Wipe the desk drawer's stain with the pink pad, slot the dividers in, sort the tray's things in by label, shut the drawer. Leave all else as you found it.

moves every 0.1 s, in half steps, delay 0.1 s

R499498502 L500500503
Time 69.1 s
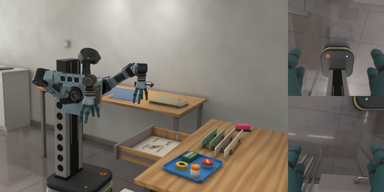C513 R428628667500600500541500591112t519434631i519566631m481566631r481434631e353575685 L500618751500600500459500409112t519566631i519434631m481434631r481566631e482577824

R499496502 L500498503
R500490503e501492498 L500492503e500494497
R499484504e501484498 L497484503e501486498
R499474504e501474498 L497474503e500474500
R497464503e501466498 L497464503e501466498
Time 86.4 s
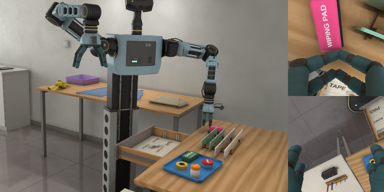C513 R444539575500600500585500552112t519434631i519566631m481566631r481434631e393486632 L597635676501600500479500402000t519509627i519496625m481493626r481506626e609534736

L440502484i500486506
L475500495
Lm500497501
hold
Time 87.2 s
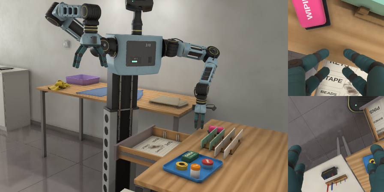C513 R444539575500600500585500552112t519434631i519566631m481566631r481434631e392486632 L590634674500600500478500403027t519522631i519479631m481479631r481521631e610535733

L585470520500482500500
L597468522500478500500
L600470522500478500500
L587476521500480500500
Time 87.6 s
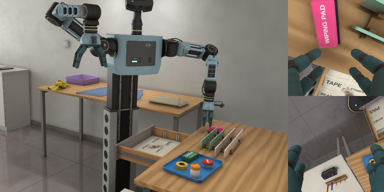C513 R444539575500600500585500552112t519434631i519566631m481566631r481434631e392486632 L605630677500600500489500401049t519533631i519467631m481467631r481533631e608532741

L571484516500484500500
L545490512
L523496507501494498500
hold
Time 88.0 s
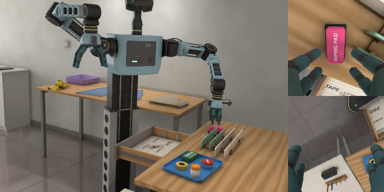C513 R444539575500600500585500552112t519434631i519566631m481566631r481434631e392486632 L614628679499600500495500400049t519533631i519467631m481467631r481533631e608531743

hold
hold
L500518503
L502538501
L503554503
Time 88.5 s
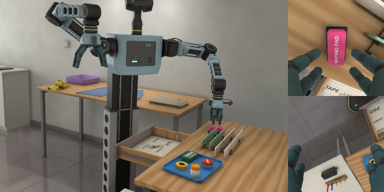C513 R444539575500600500585500552112t519434631i519566631m481566631r481434631e392486632 L615629679500600500496500400049t519533631i519467631m481467631r481533631e608531742

L502560501
L500558503
L497550503
L499532502
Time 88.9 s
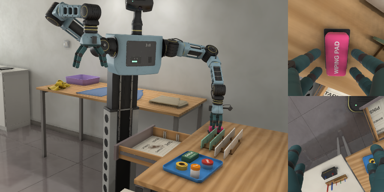C513 R444539575500600500585500552112t519434631i519566631m481566631r481434631e392486632 L615637679500600500496500400049t519533631i519467631m481467631r481533631e609534738

hold
hold
hold
L499500502
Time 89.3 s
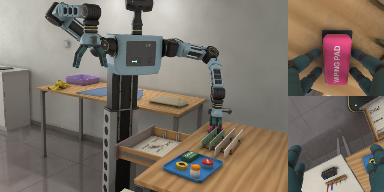C513 R444539575500600500585500552112t519434631i519566631m481566631r481434631e392486632 L615641679500600500496500400049t519533631i519467631m481467631r481533631e609535736

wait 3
Lt500488500i500512500m500512500r500488500
hold
Lt500488500i500512500m500512500r500488500
Lt500497498i500506498m500506498r500495498
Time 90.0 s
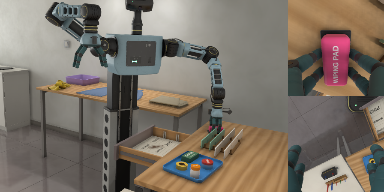C513 R444539575500600500585500552112t519434631i519566631m481566631r481434631e392486632 L615641679500600500496500400036t519525632i519473632m481473632r481526632e609535736

Lt500488495i500520493m500520493r500481493
Lt500479491i500532485m500532485r500469486
L497486500t500477491i500534484m500534484r500467485
L493462499
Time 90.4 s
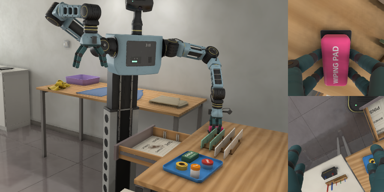C513 R444539575500600500585500552112t519434631i519566631m481566631r481434631e392486632 L615641679500600500496500400033t519524630i519475631m481475631r481525631e609535736

L475436495500504500500t500478492i500533485m500533485
L445418487500508500500
L415422480500512500500
L391444471500516500500e505488491
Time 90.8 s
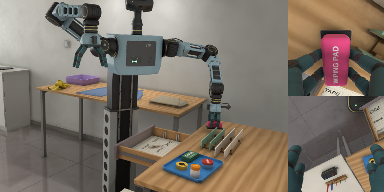C513 R444539575500600500585500552112t519434631i519566631m481566631r481434631e392486632 L610632678500600500494500400033t519524630i519475631m481475631r481525631e608533740

L377476466500518500500e510504464
L368506464500518500500e515516436
L365524464500518500500e515526418
L362534464499520502500e510534401
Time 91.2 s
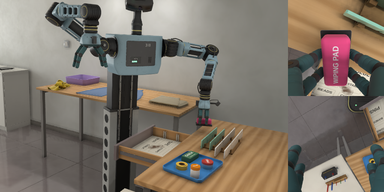C513 R444539575500600500585500552112t519434631i519566631m481566631r481434631e393486632 L592628673501600500485500401033t519524630i519475631m481475631r481525631e609533736

L362538464499520502500
L362540464499520502500
L363542467500518503500
L364546466500518503500
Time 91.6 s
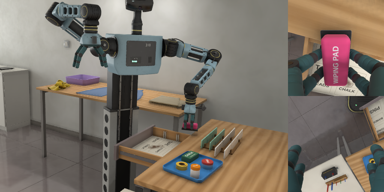C513 R444539575500600500585500552112t519434631i519566631m481566631r481434631e392486632 L568636666501600500473501404033t519524630i519475631m481475631r481525631e610541716

L367550465499518502500e459566381
L367554465499518502500e447568384
L368556467499518502500e434570392
L371558466499518502500e422572400
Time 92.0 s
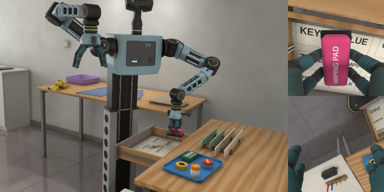C513 R444539575500600500585500552112t519434631i519566631m481566631r481434631e392486632 L550643661501600501465501406033t519524630i519475631m481475631r481525631e605549701

L373560468499518502500e413570411
L373560468499518502500e406568420
L384554470497516500500e407558434
L401546474497514500500
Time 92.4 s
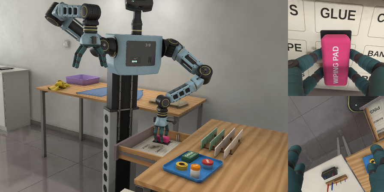C513 R444539575500600500585500552112t519434631i519566631m481566631r481434631e392486632 L528654655501600501455501411033t519524630i519475631m481475631r481525631e588563683

L431532483497510500500
L460518492
hold
L494502500499502502500
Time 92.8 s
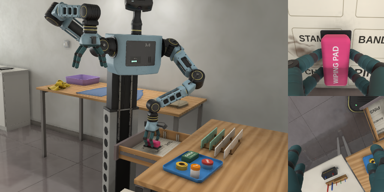C513 R443539575500600500585500552112t519434631i519566631m481566631r481434631e392486632 L519658653501600500451501413033t519524630i519475631m481475631r481525631e581567680

hold
L500500503499500502500
hold
hold
L502498501
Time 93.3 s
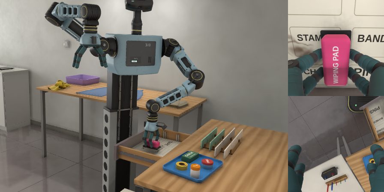C513 R444539575500600500585500552112t519434631i519566631m481566631r481434631e392486632 L518658653500600500451500413033t519524630i519475631m481475631r481525631e580567680

hold
hold
L504500501
hold
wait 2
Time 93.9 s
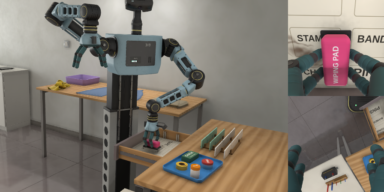C513 R444539575500600500585500552112t519434631i519566631m481566631r481434631e392486632 L519658652500600500451500413033t519524630i519475631m481475631r481525631e580567680

hold
L502518504
L502536504
L502544507
L505536512
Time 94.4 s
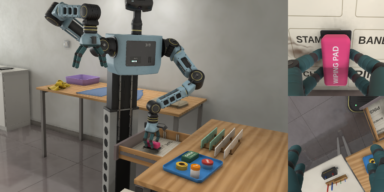C513 R444539575500600500585500552112t519434631i519566631m481566631r481434631e392486632 L519660653500600500451500413033t519524630i519475631m481475631r481525631e580568680

L518522534500500500500
L533512560
L548504585
L558504605
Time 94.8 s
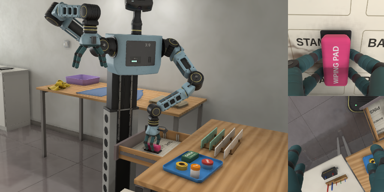C513 R443539575500600500585500552112t519434631i519566631m481566631r481434631e392486632 L522665658500600500451500413033t519524630i519475631m481475631r481525631e583569684

L563504614
L563504617e560482569
L550504611
L532504592
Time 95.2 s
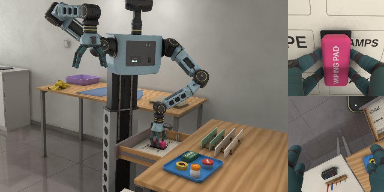C513 R444539575500600500585500552112t519434631i519566631m481566631r481434631e392486632 L530665672500600500451500413033t519524630i519475631m481475631r481525631e590567693

L501504535
L472504474
L451504425t500479493r500467485
L439504399
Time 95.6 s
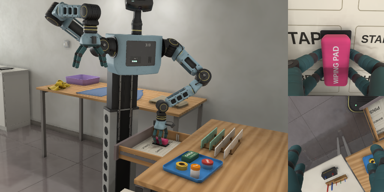C513 R444539575500600500585500552112t519434631i519566631m481566631r481434631e392486632 L532665680500600500451500413033t519524630i519475631m481475631r481525631e593567697

L436504387
L436504390e430514428
L442504420
L458504459
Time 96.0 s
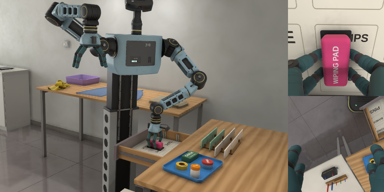C513 R444539575500600500585500552112t519434631i519566631m481566631r481434631e393486632 L523665664500600501451501413033t519524630i519475631m481475631r481525631e584570686

L490504515
L523504562
L547504595
L560504611
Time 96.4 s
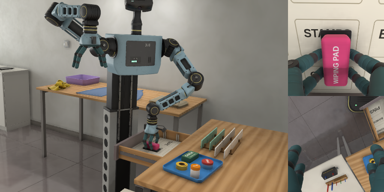C513 R443539575500600500585500552112t519434631i519566631m481566631r481434631e392486632 L519665662500600500451500413033t519524630i519475631m481475631r481525631e581570684

L563504617
L562502613
L550490592e549478557
L535480567
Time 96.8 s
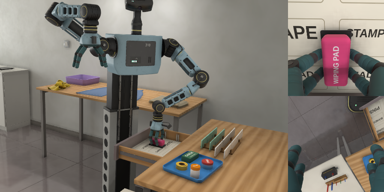C513 R444539575500600500585500552112t519434631i519566631m481566631r481434631e392486632 L530665680500600500451500413033t519525630i519475631m481475631r481525631e593568698

L520478538
hold
hold
hold
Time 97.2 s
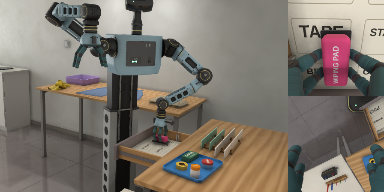C513 R444539575500600500585500552112t519434631i519566631m481566631r481434631e393486632 L533662687500600500451500413033t519524630i519475631m481475631r481525631e596565700

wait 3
L500500503
L499502504
hold
hold
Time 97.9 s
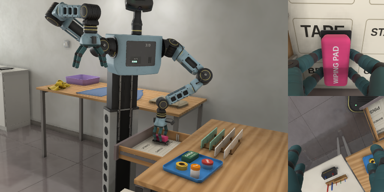C513 R444539575500600500585500552112t519434631i519566631m481566631r481434631e392486632 L533662687500600500451500413033t519524630i519475631m481475631r481525631e596565701

hold
hold
L512478502
L526458504500496500500
L559442508500492500500e549448560
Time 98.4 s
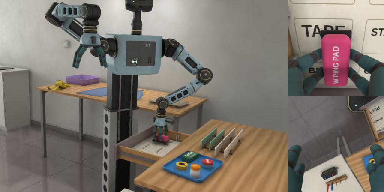C513 R444539575500600500585500552112t519434631i519566631m481566631r481434631e392486632 L535660687500600500451500413033t519524630i519475631m481475631r481525631e597564701

L589436510500488500500e559434597
L615434513500486500500e558420626
L627434514500484500500e549410631
L632434515500484500500e532408638
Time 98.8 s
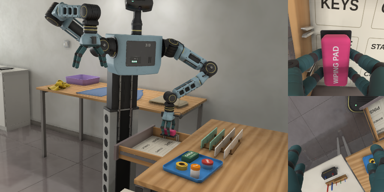C513 R444539575500600500585500552112t519434631i519566631m481566631r481434631e392486632 L550650689500600500457500410033t519524630i519475631m481475631r481525631e606552718

L633436513500484500500e515410634
L636442513498482499500
L637450514500482497500
L642462515500482497500
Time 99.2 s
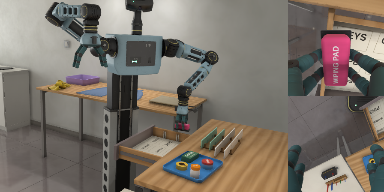C513 R444539575500600500585500552112t519434631i519566631m481566631r481434631e392486632 L568641690499600500465500406033t519524630i519475631m481475631r481525631e609542734

L643474514501482498500
L646484514500482500500
L646492514500482500500
L647496515498480499500
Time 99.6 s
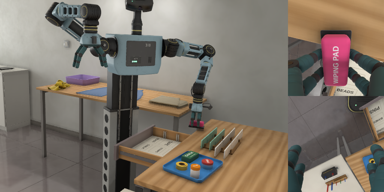C513 R444539575500600500585500552112t519434631i519566631m481566631r481434631e393486632 L594637692499600500475500403033t519524630i519475631m481475631r481525631e605532748

L646496517498480499500
L647496515500480497500
L647496515500482497500
L646498514500482497500
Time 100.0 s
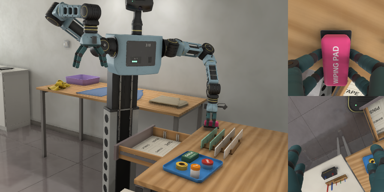C513 R444539575500600500585500552112t519434631i519566631m481566631r481434631e392486632 L614637694499600500484500401033t519524630i519475631m481475631r481525631e605531750

L646498514500482497500
L645498515501482498500
L645496515501482498500
L643496514498482499500e521518439
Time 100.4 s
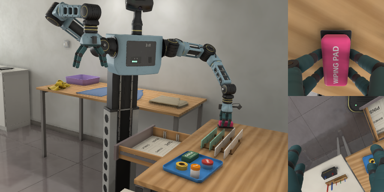C513 R444539575500600500585500552112t519434631i519566631m481566631r481434631e392486632 L637637696499600501494501400033t519524630i519475631m481475631r481525631e606532746

L636498513498482499500
L614504511500484497500
L589514507500488497500
L553524506
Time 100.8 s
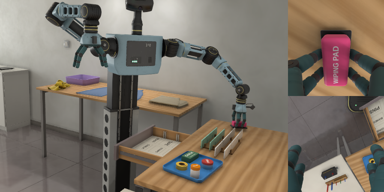C513 R444539575500600500585500552112t519434631i519566631m481566631r481434631e392486632 L658637698499600500504500400033t519524630i519475631m481475631r481525631e609535736

L526528504
L506522502
L500514503
hold
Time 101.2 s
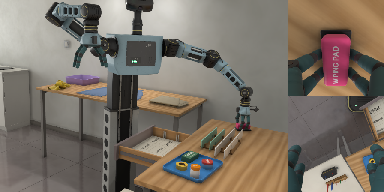C513 R444539575500600500585500552112t519434631i519566631m481566631r481434631e392486632 L663641698499600500506500400033t519524630i519475631m481475631r481525631e610540729

L499502502501500498500
hold
hold
Lt500484495i500526489m500526489r500474490
